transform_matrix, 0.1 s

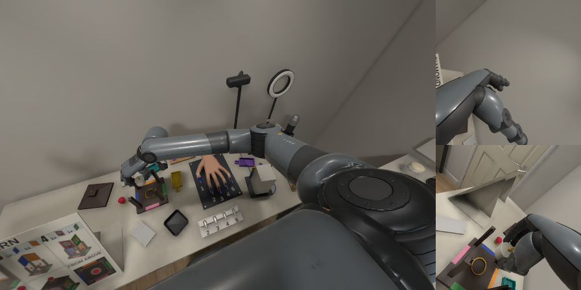R 500 151 961, 6 12 -99, -5 99 12, 30, tips 17 22 124, 25 68 125, 6 69 124, -13 42 57. L 370 431 1306, 84 -54 5, -53 -81 25, 96, tips 17 13 122, 29 -106 123, 6 -107 125, -18 -107 121. Base. Head -23 51. Camera 120 -31 1525, 58 -25 -78, -40 -92 0
right matrix: -0.997 -0.051 0.057 0.500 -0.044 0.992 0.120 0.151 -0.063 0.117 -0.991 0.961; gripper: 0.030; thumb: 0.017 0.022 0.124; index: 0.025 0.068 0.125; middle: 0.006 0.069 0.124; ring: -0.013 0.042 0.057
left matrix: 0.098 -0.528 0.844 0.370 0.238 -0.811 -0.535 0.431 0.966 0.253 0.046 1.306; gripper: 0.096; thumb: 0.017 0.013 0.122; index: 0.029 -0.106 0.123; middle: 0.006 -0.107 0.125; ring: -0.018 -0.107 0.121
base: 0.000 0.000 0.000
head: -0.410 0.889

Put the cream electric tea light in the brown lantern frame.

right matrix: -0.997 -0.051 0.058 0.500 -0.044 0.992 0.120 0.153 -0.063 0.117 -0.991 0.951; gripper: 0.015; thumb: 0.018 0.039 0.120; index: 0.024 0.060 0.123; middle: 0.006 0.061 0.122; ring: -0.013 0.041 0.057
left matrix: 0.098 -0.528 0.844 0.370 0.238 -0.811 -0.535 0.432 0.966 0.253 0.046 1.306
